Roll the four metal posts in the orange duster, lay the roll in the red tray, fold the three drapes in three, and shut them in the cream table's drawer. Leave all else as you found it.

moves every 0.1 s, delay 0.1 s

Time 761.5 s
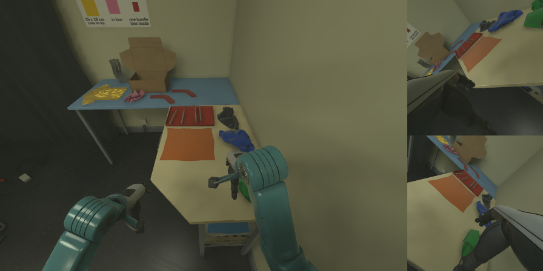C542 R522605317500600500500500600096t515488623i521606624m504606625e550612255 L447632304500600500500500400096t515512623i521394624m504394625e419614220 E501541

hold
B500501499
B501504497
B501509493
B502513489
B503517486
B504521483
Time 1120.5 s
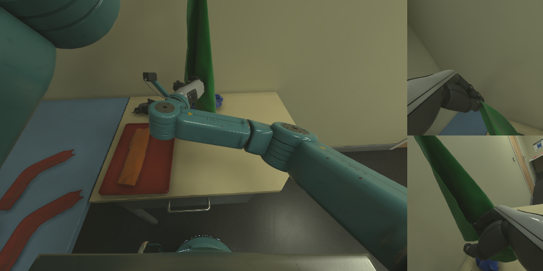C552 R483570361462528588592500540021t515529624i521565625m504565625e547569298 L495505365481587545576542450000t514454624i523449626m504456623e471500286 E500552

Ri500495500m500495500
R500500501t500503500i500495500m500495500
R500500501t500503500i500495500m500495500
Rt499504500i500495500m500495500
Rt499504500i500495500m500495500
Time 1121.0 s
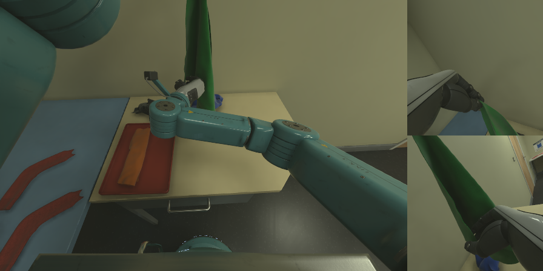C552 R483570362462528588592500540008t516534624i521557626m504557625e547569298 L495505365481587545576542450000t514454624i523449626m504456623e471500286 E500552

Rt500504500i500495500m500495500
Rt500504500i500494500m500495500
Rt500504500i500494499m500495500
Rt500504500i500494498m500495500
Rt500506500m500495500
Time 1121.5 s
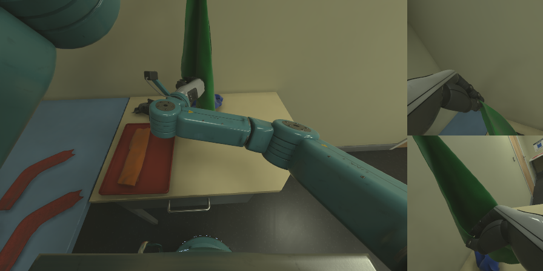C552 R483570362462528588592500540000t515537625i521551626m504550626e547569298 L495505365481587545576542450000t514454624i523449626m504456623e471500286 E500552

Rt500504499i500497499m500498499
Rt501513495i499491497m500496497
Rt503523491i498484494m501492496
Rt504529487i497480491m501490495
hold
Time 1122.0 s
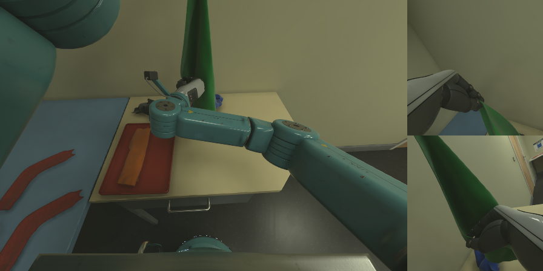C552 R483570362462528588592500540000t514538625i521550625m504548625e547569298 L495505365481587545576542450000t514454624i523449626m504456623e471500286 E500552

hold
Rt503529487
hold
hold
hold
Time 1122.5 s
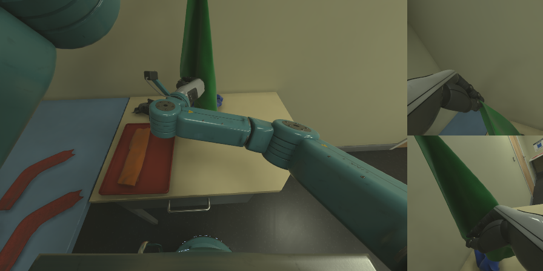C552 R483570362462528588592500540000t515538625i522548625m503546625e547569298 L495505365481587545576542450000t514454624i523449626m504456623e471500286 E500552

hold
hold
hold
hold
hold
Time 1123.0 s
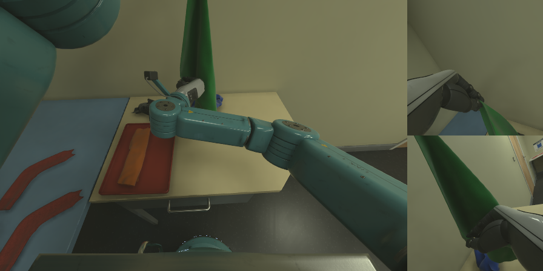C552 R483570362462528588592500540000t515538625i522548625m503546625e547569298 L495505365481587545576542450000t514454624i523449626m504456623e471500286 E500552

hold
hold
hold
hold
hold
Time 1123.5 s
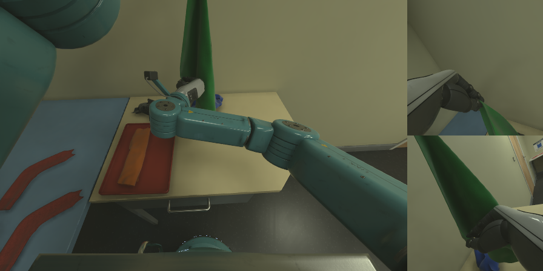C552 R483570362462528588592500540000t515538625i522548625m503546625e547569298 L495505365481587545576542450000t514454624i523449626m504456623e471500286 E500552

hold
hold
hold
hold
hold
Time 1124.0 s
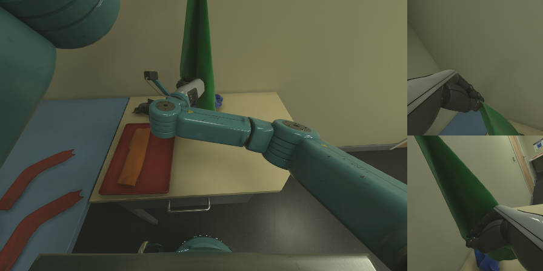C552 R483570362462528588592500540000t515538625i522548625m503546625e547569298 L495505365481587545576542450000t514454624i523449626m504456623e471500286 E500552

hold
hold
hold
hold
hold
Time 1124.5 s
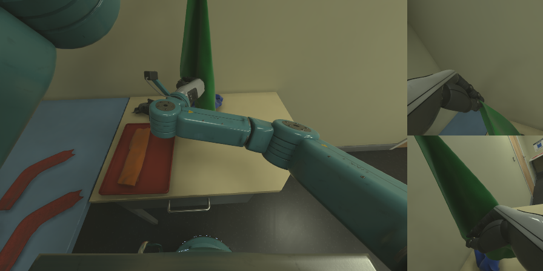C552 R483570362462528588592500540000t515538625i522548625m503546625e547569298 L495505365481587545576542450000t514454624i523449626m504456623e471500286 E500552

hold
hold
R502499498499499500500 L500500500
R504497494499498499500
R507494489497496498500 L499501500500501499500
R510492485496494498500e517504501 L497502500
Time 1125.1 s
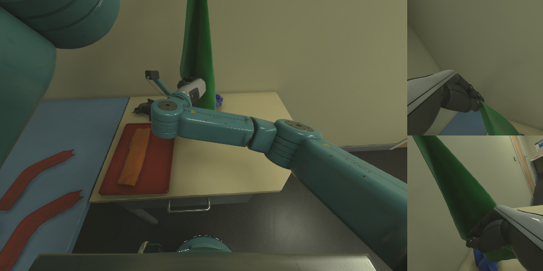C552 R485569360459531586590500543000t513540624i522548625m503546625e550569299 L495505365481587545576542450000t514454624i523449626m504456623e470499287 E500552

R512490483495493497500e519507499 L496503500499501498500
R512487480495492497500 L496503500499501498500
R515487478494492497500 L497503499500502498500
R516487479494492496500t505525489 L497504500
R517487482494492495500 L496504501500501499500
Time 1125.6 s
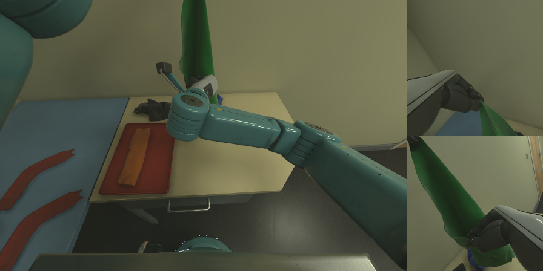C552 R492563349450541576584500555000t513542624i522547624m502546625e561570299 L493507365485588545575540448000t514454624i523449626m504456623e464498289 E500552

R518488486493491494500 L496504501499502498500
R517487491494490494500e525484504 L496504500499502498500
R518488496494490493500t506525489m503491495e528481504 L495504499500502498500
R519487500494490492500i497484492 L495505500500502498500
R520487502494490492500m502490495 L496506500500502497500
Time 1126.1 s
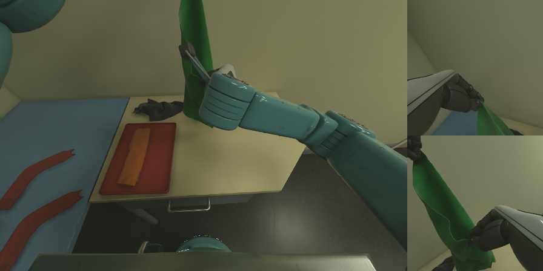C552 R502557344444556562573497569000t514544624i522548625m505549626e574564300 L491509365489588545575537445000t514454624i523449626m504456623e456498291 E500552

R520488503495489492500 L496505500500502497500
R520487503495489492500 L495505500499502498500
R519488503495490491500 L495506500499502498500
R519487503496490491500 L495506500500502497500
R519487503497490491500m498489493e523483495 L495505500500502497500
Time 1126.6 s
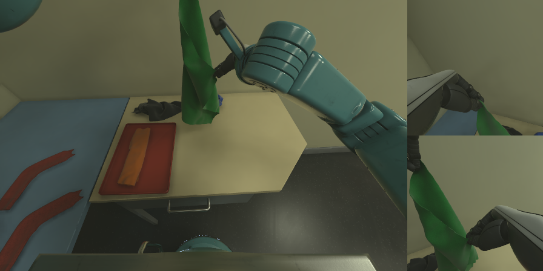C552 R513550345444570544556493583000t515544624i523550626m507549627e587557299 L489513365496589546574533442000t514454624i523449626m504456623e449499293 E500552

R520488503497490491500 L495505500499502498500
R520488502497490491500 L496505500499502498500
R519487502497490491500 L496506500500502498500
R518487503498490491500 L495506500500502497500
R518488503498490490500 L495505500500502497500
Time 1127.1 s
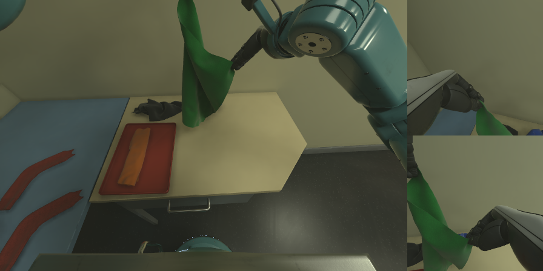C552 R522545346449580532540489591000t513545623i522549625m503547626e597550296 L487516365501589545573530439000t514454624i523449626m504456623e443500294 E500552

R518489503498490490500 L495505500499502498500
R518487504499490490500 L496506500499502498500
R517487508499491490500t505523489 L495506500500503497500
R515486511500492490500 L495506499500503497500
R513485514500492489500 L494507499499503498500
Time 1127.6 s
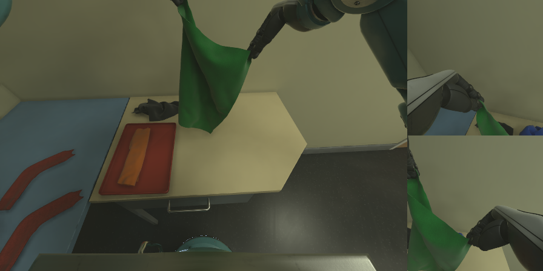C552 R532538350462590522519485597000t513545623i522549625m503547626e602543294 L484519364508589545571526435000t514454624i523449626m504456623e436502295 E500552

R513485516500492488500 L494508499499503498500
R512485517501492488500 L494508499500503498500e485502499
R512485518501492489500 L494507499500503497500
R512484517501492489500 L495506499499503497500
R512484517502492489500 L495507499499504497500
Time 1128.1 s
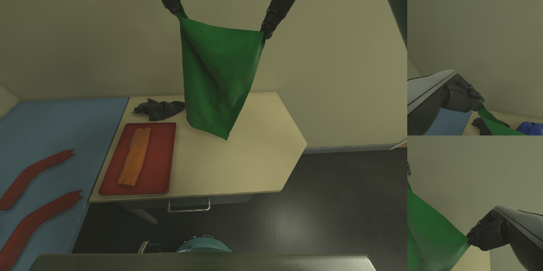C552 R540529359479596518501481598000t513545623i522549625m503547626e599534295 L482522364515589543569522431000t514454624i523449626m504456623e429504295 E500552

R511487515503493490500 L495507499499503498500
R509489513502495491500 L496506499500503498500
R507492509502496493500 L497504499
R504495506 L497502500
R503498503501499498500
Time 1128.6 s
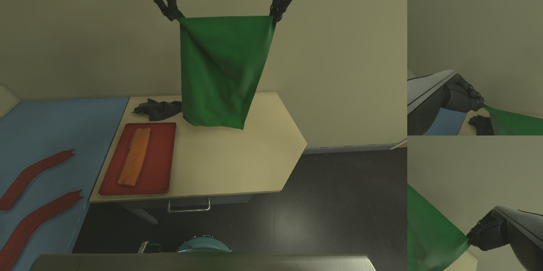C552 R543525364489597520491479597000t513545623i522549625m503547626e597529296 L480525363518589543566521428000t514454624i523450626m504456623e424506295 E500552

R502499501
hold
hold
hold
hold
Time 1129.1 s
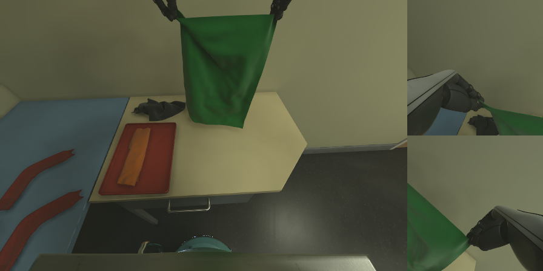C552 R543525364490597520490479597000t513545623i522549625m503547626e596529296 L480525363518589543566521428000t514454624i523450626m504456623e424506295 E500552

hold
hold
hold
hold
hold
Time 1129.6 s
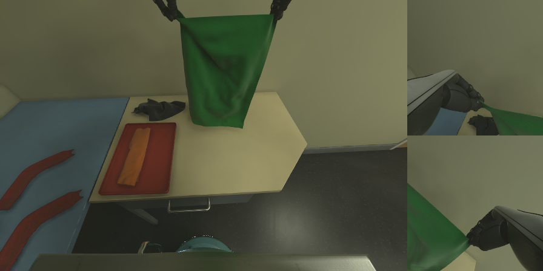C552 R543525364490597520490479597000t513545623i522549625m503547626e596529296 L480525363518589542566521428000t514454624i523450626m504456623e424506295 E500552

hold
hold
hold
hold
hold
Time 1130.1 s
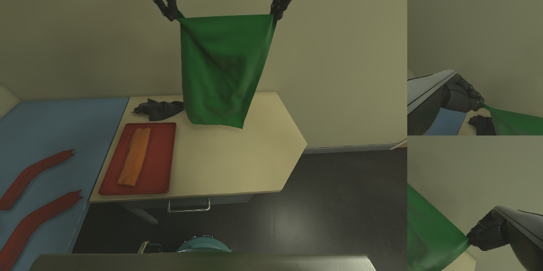C552 R543525364490597520490479597000t513545623i522549625m503547626e596529296 L480525363518589542566521428000t514454624i523450626m504456623e424506295 E500552

hold
hold
hold
hold
hold
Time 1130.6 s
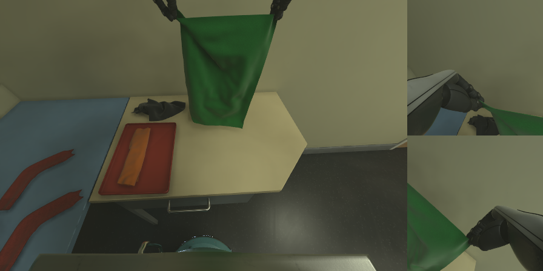C552 R543525364490597520490479597000t513545623i522549625m503547626e596529296 L480525363518589542566521428000t514454624i523450626m504456623e424506295 E500552

hold
hold
hold
hold
hold
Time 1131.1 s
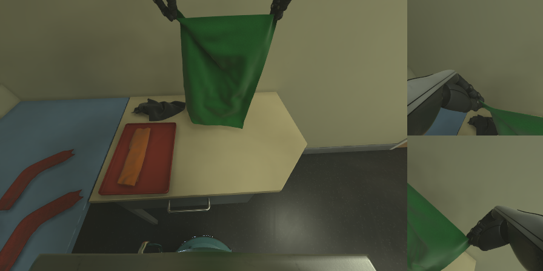C552 R543525364490597520490479597000t513545623i522549625m503547626e596529296 L480525363518589542566521428000t514454624i523450626m504456623e424506295 E500552

hold
hold
hold
hold
hold
hold
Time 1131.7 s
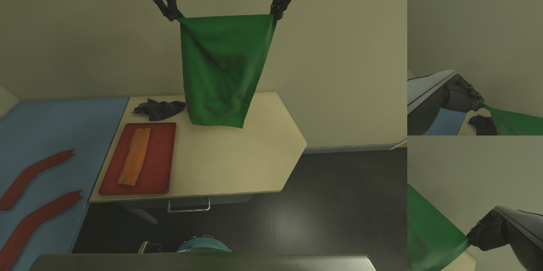C552 R543525364490597520490479597000t513545623i522549625m503547626e596529296 L480525363518589542566521428000t514454624i523450626m504456623e424506295 E500552

hold
hold
hold
hold
hold
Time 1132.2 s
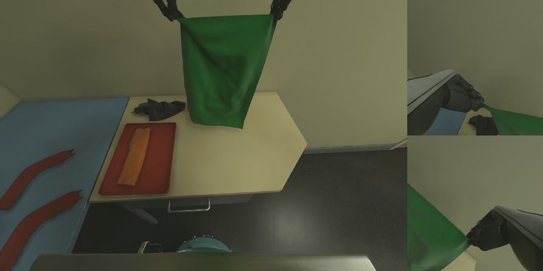C552 R543525364490597520490479597000t513545623i522549625m503547626e596529296 L480525363518589542566521428000t514454624i523450626m504456623e424506295 E500552

hold
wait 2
R501502501 L498502501499500500500
R501503503 L498503503
R501506505499501501500 L499506506499498499500
R501509507498501500500 L499508508499498499500
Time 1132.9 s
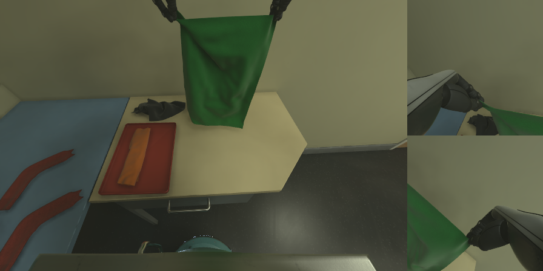C552 R543526365489597520490479597000t513545623i522549625m503547626e596529297 L480526364519589542567520428000t514454624i523450626m504456623e424507296 E500552

R501512509498500500500 L499511509498497499500
R500513510498500500500 L499513510498497498500
R500513509e500503500 L499513510498497498500
R501513507499501500500 L499512508499497499500
R501511502 L499511502499498499500
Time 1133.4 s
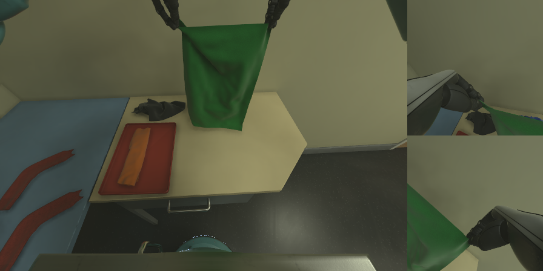C552 R543533370490598517490482598000t513545623i522549625m503547626e595531297 L480533369520590540571515431000t514454624i523449626m504456623e426511298 E500552

R501511497499500501500 L499511497499498499500
R500509491 L499508492
R501507486 L499507487
R501506484 L499506484
R501507483 L499507483
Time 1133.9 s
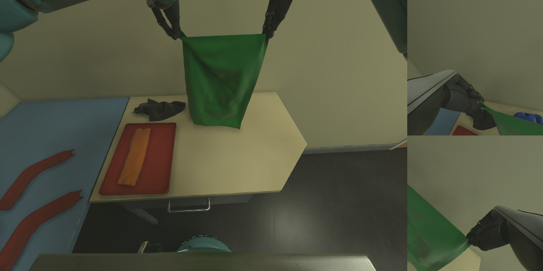C552 R543537366489598516490483598000t513545623i522549625m503547626e598535296 L480537365520590539572514432000t514454624i523449626m504456623e424513298 E500552

R501507483 L499507484e493497497
R501507483 L500506484e495498498
R501507484 L499506484e496500499
R500507484 L499507484
R500509484 L499508485
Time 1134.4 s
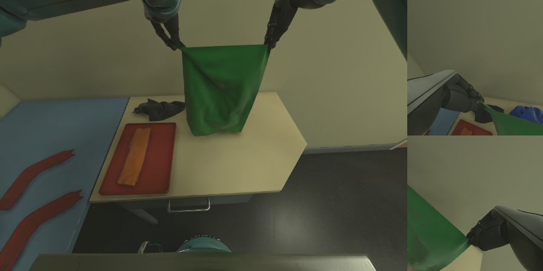C552 R543540356489598517490482598000t513545623i522549625m503547626e603538293 L480541355520590540572514432000t514454624i523449626m504456623e420513297 E500552

R501509484 L500509485e497497498
R501510484 L500509485e497492496
R501510484 L499509485e496493496
R500510484 L499509485e497493496
R501509485 L499510486e498490495
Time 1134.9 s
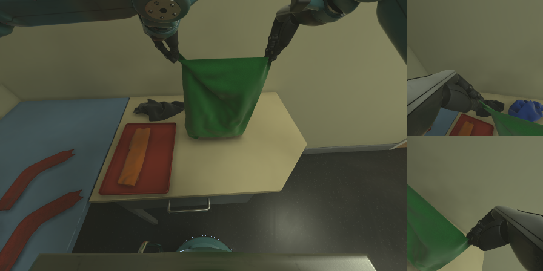C552 R543545348489598517490482598000t513545623i522549625m503547626e607541290 L480546347520590539572514432000t514454624i523449626m504456623e418510295 E500552

R501509487 L500508488
R501507488 L500506489
R501505492 L499505492
R500503495 L499503496
R500502497
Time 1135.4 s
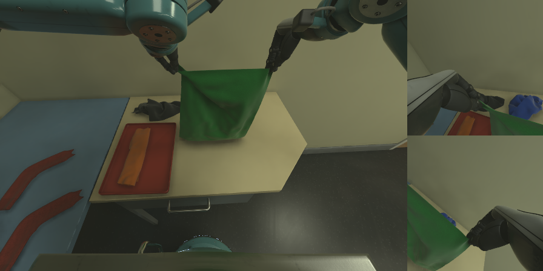C552 R543548344489598516490482598000t513545623i522549625m503547626e610543288 L480549343520590539572514432000t514454624i523449626m504456623e417509295 E500552

L500500499
L500500500
hold
hold
hold
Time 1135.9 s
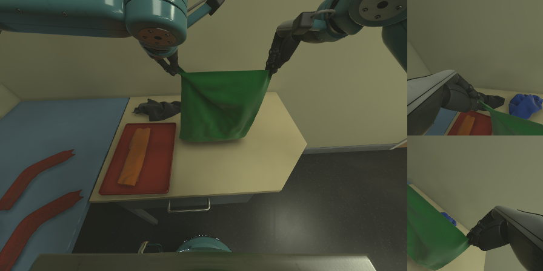C552 R543549343489598516490483598000t513545623i522549625m503547626e610543288 L480549342520590539572514432000t514454624i523449626m504456623e418509295 E500552

hold
hold
hold
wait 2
R501502497 L500502498
R501504494 L500504495
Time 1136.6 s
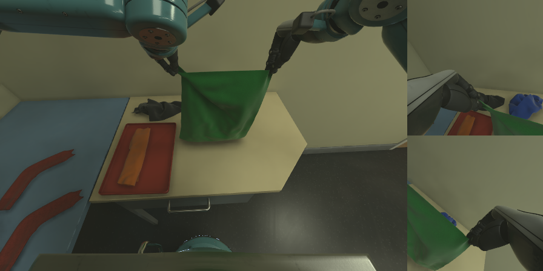C552 R543549343489598516490483598000t513545623i522549625m503547626e610543288 L480549342520590539572514432000t514454624i523449626m504456623e418509295 E500552

R501507490500501500500 L500507491
R500510487 L500509488e500495498
R500511486 L499510486e501489495
R500511485 L500510485e502493497
R501511485 L500511486e502499500
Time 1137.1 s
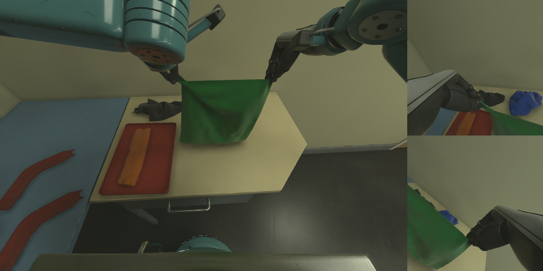C552 R543554336489598516491483598000t513545623i522549625m503547626e613545285 L481554336520590540572514432000t514454624i523449626m504456623e418507294 E500552

R500511487 L500512487
R500513490 L500513490
R500515494 L500514494
R500517499 L500516499
R500517502 L500517502
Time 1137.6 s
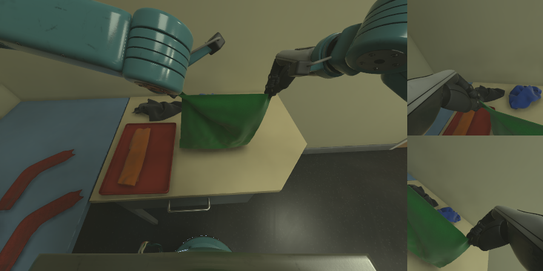C552 R543561332489598517491482598000t513545623i522549625m503547626e615549282 L481561332520590539572514432000t514454624i523449626m504456623e419510295 E500552

R501517504 L500518504
R501516506500500499500 L500516506
R501515509 L499515509
R500514511e500504499 L499513511
R500513512e500503499 L499513513
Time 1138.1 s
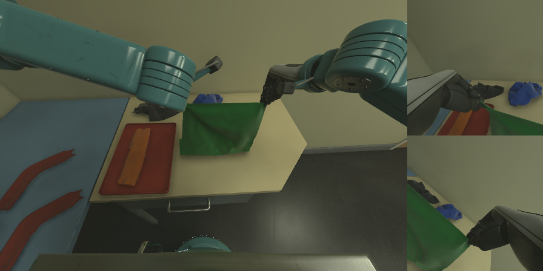C552 R543570336490598516491483598000t513545623i522549625m503547626e615553281 L481570335520590539572514432000t514454624i523449626m504456623e419515298 E500552

R501513513 L500513513
R500513513 L500513513
R500513513 L499513513
R500513512 L499512513
R500513512 L499512513
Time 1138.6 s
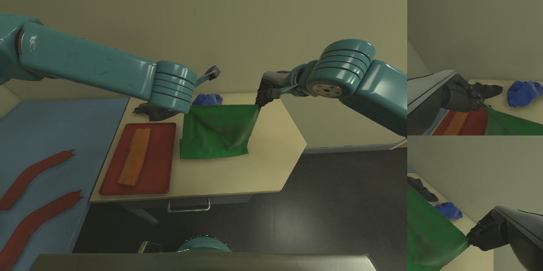C552 R543577343490598516491483598000t513545623i522549625m503547626e614556281 L481577342520590539572514432000t514454624i523449626m504456623e420520299 E500552

R501512513 L500513513
R501512513 L500513513
R500513513 L500513513
R500513512 L499511512
R500509510 L499509510
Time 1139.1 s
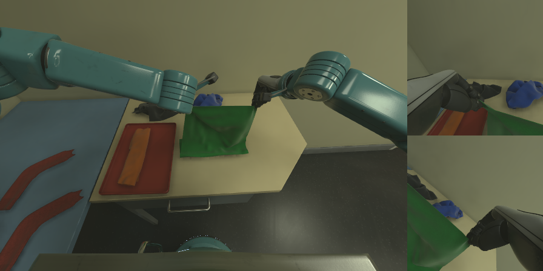C552 R543583349490598516491483598000t513545623i522549625m503547626e612559282 L481583348520590539572514432000t514454624i523449626m504456623e421525301 E500552

R500506506 L499506507
R501503503
hold
L500500500
hold
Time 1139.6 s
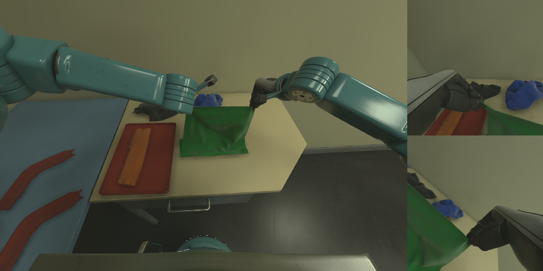C552 R543585351490598516491483598000t513545623i522549625m503547626e612560282 L481585350520590539572514432000t514454624i523449626m504456623e421526301 E500552

hold
R500497497499500500500 L499498497
R500495493 L499495493
R500491489498500500500 L500492488
R500489486497500500500 L500490485
R500488485497499500500 L500490484500500501500
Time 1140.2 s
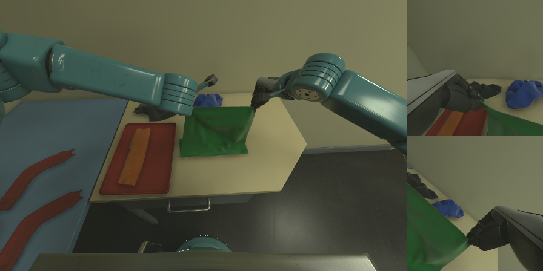C552 R543582347490599514491486599000t513545623i522549625m503547626e612558282 L481582346520590539572514432000t514454624i523449626m504456623e420524300 E500552

R500489485497499500500 L500490484
R500489484496500500500 L500490484
R500488484496500500500 L500490484
R500488484497500499500 L500490484e500490498
R500490484497500499500 L500490483
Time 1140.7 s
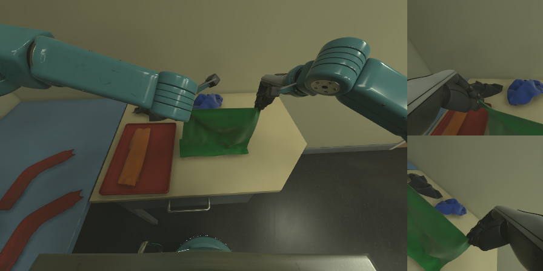C552 R543576337491599508490491599000t513545623i522549625m503547626e614555282 L481576336519590540572514432000t514454624i523449626m504456623e420521299 E500552

R500491484 L500492482
R500493483e505492497 L500494482
R500495481 L500495482
R500495481 L500495482
R500496483 L500497483
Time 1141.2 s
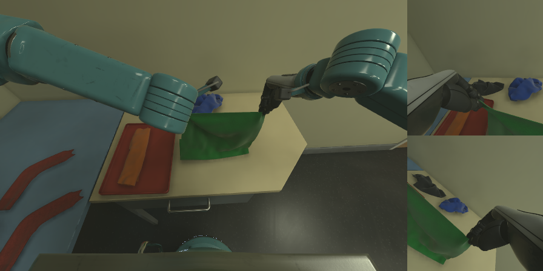C552 R543572328491599507491492599000t513545623i522549625m503547626e616552280 L481573328519590540572514432000t514454624i523449626m504456623e421518299 E500552

R500500486 L500500485
R500507492 L500507492
R501513498 L500514499e503506502
R500516505 L499516506e502505501
R500515511 L499514511
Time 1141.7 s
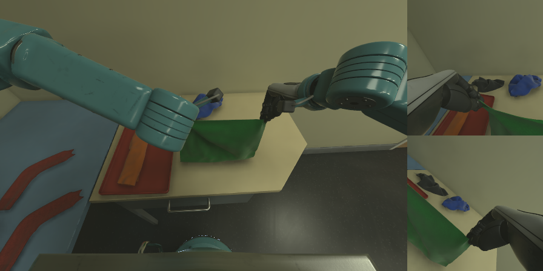C552 R543577325491599506491493599000t513545623i522549625m503547626e617554278 L481578325519590539572514432000t514454624i523449626m504456623e422520300 E500552

R500512514 L499512514
R500512516 L500512515
R501511517 L500511517
R500511516 L499511517
R500511516 L499510516
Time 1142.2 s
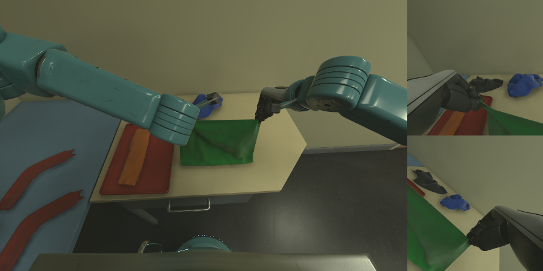C552 R543583334491599506490493599000t513545623i522549625m503547626e615557279 L481584333519590539572514432000t514454624i523449626m504456623e422525301 E500552

R500511516 L499510517
R500511516 L500511517
R500511516 L499511516
R500511516 L499512516e500504501
R501512515 L499512516
